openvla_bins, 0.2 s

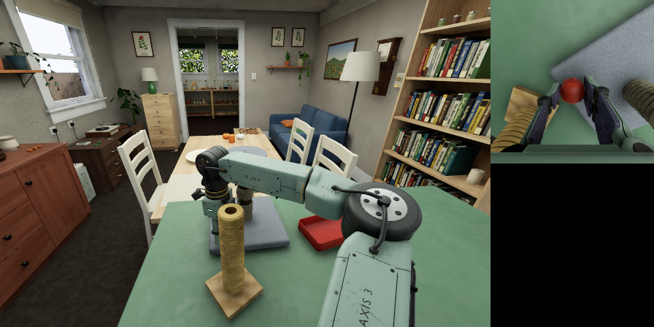R -71 215 619, 4 90 44, 40 -42 82, 39. Base. Camera 522, 0 -91 -42

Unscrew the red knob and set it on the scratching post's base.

128 137 132 127 130 128 67 128 128 128
